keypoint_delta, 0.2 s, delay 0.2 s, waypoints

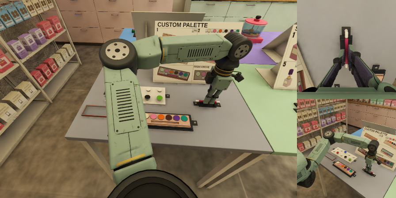R 272 435 408, 0 100 0, -7 0 -100, 8. Camera 473, 0 73 68, 100 0 0

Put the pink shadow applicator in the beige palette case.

R440472469501500500501500500
